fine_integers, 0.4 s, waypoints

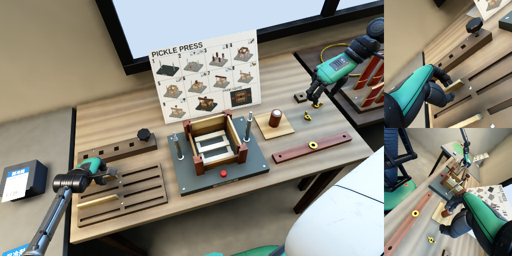R 494 -296 197, 0 0 -100, -4 100 0, 43, tips 15 18 125, 24 76 126, 6 76 126, -10 40 66, -22 39 60. L 503 472 43, 0 1 -100, -100 -1 0, 20, tips 15 -29 124, 23 -64 125, 6 -64 125, -10 -40 66, -22 -39 59. Base. Camera 70 182 796, 59 -6 -81, -24 -97 -10
49421,-29619,19683,650,-31384,-36,4299,1510,1797,12470,2380,7602,12579,616,7591,12572,-975,3986,6595,-2151,3870,5983,50291,47248,4299,-22283,22125,90,1966,1493,-2922,12395,2329,-6386,12512,629,-6389,12512,-1017,-3988,6611,-2176,-3881,5943,0,0,0

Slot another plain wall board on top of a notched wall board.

49430,-29629,19673,649,-31382,-36,4297,1520,1804,12472,2377,7605,12577,614,7594,12569,-980,3989,6593,-2113,3918,5951,50282,47267,4302,-22287,22123,96,729,1502,-3499,12398,2332,-5695,12521,629,-5519,12523,-1024,-3993,6611,-2156,-3928,5920,-11,4,1
